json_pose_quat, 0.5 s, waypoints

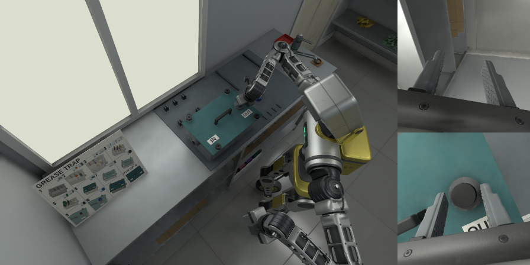R 372 -259 203, 24 -33 -91, -80 -60 0, 44. L 289 365 262, 29 -11 -95, -54 80 -26, 50. Base. Camera 460 562 1219, 8 -50 -86, -98 -18 1
{"right": {"position": [0.372, -0.259, 0.203], "rotation": [0.094, 0.875, -0.438, 0.185], "gripper": 0.044}, "left": {"position": [0.289, 0.365, 0.262], "rotation": [0.121, -0.297, 0.942, -0.098], "gripper": 0.050}, "base": [0.000, 0.000, 0.000]}

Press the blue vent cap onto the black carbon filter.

{"right": {"position": [0.367, -0.270, 0.230], "rotation": [0.089, 0.876, -0.439, 0.177], "gripper": 0.045}, "left": {"position": [0.290, 0.365, 0.262]}}
